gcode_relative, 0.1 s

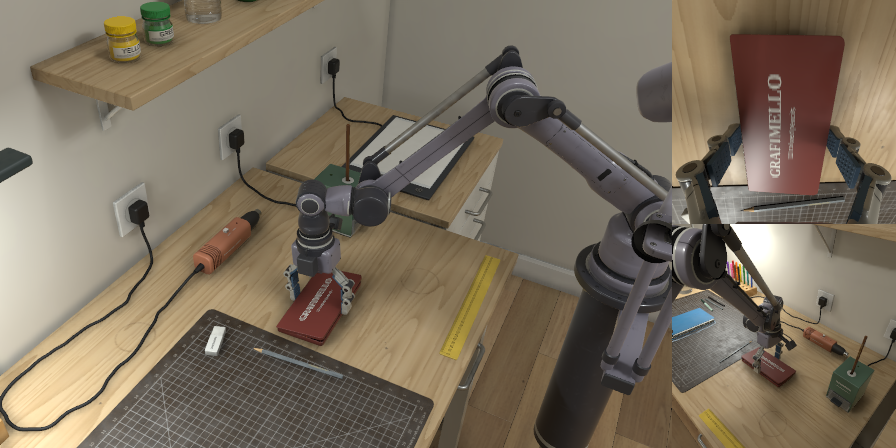R 493 211 19, -9 -1 -100, -99 -6 9, 94. Camera 73 1006 888, 35 -71 -60, -88 -47 3

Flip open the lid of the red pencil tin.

G91 G1 X-0.9 Y-1.6 Z-0.7 A0.1 B0.0 C6.1 S79.9
